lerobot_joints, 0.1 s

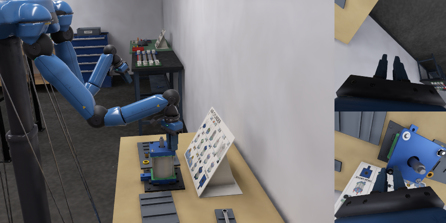R joints 0 28 81 0 -109 -34, 594 -213 187, 0 0 -100, -56 83 0, 19. L joints 40 4 140 0 -113 0, 383 469 331, 39 33 -86, -64 77 0, 19. Torso joints 845. Base. Camera 504 -1656 843, 5 95 -32, 100 -6 -3
{"right_j1.pos": -0.3, "right_j2.pos": 27.8, "right_j3.pos": 80.6, "right_j4.pos": -0.1, "right_j5.pos": -108.7, "right_j6.pos": -34.1, "right_grip.pos": 20, "left_j1.pos": 39.9, "left_j2.pos": 3.9, "left_j3.pos": 139.7, "left_j4.pos": -0.2, "left_j5.pos": -112.6, "left_j6.pos": -0.3, "left_grip.pos": 20, "t1.pos": 844.6, "forward.pos": 0.0, "left.pos": 0.0, "turn_left.pos": 0.0}

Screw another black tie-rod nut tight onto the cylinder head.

{"right_j1.pos": -0.4, "right_j2.pos": 27.7, "right_j3.pos": 80.8, "right_j4.pos": -0.2, "right_j5.pos": -108.6, "right_j6.pos": -60.5, "right_grip.pos": 20, "left_j1.pos": 39.9, "left_j2.pos": 3.9, "left_j3.pos": 139.7, "left_j4.pos": -0.2, "left_j5.pos": -112.6, "left_j6.pos": -0.3, "left_grip.pos": 20, "t1.pos": 844.6, "forward.pos": 0.0, "left.pos": 0.2, "turn_left.pos": 0.0}
